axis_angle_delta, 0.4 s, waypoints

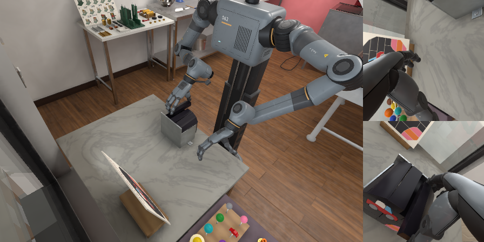R 398 -56 158, 1 -4 -100, 100 0 1, 96, tips 16 -17 119, 30 117 118, 6 114 121, -18 106 121. L 474 269 131, 22 43 -88, -77 63 12, 96, tips 16 31 111, 31 -124 111, 6 -125 113, -20 -125 109. Base. Camera 991 535 854, -52 -50 -69, -73 68 6

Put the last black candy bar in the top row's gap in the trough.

right position: 0.1 0.1 -0.2; rotation: 0.49 -0.16 0.86 0.2; thumb: 0.1 2.3 0.5; index: -0.1 -2.0 0.7; middle: 0.0 -1.2 0.2; ring: 0.0 0.0 0.0
left position: 0.0 0.0 0.0; thumb: 0.0 -0.1 0.0; index: 0.0 -0.1 0.0; middle: 0.0 0.0 0.0; ring: 0.0 0.0 0.0
base: 0.0 0.0 0.0
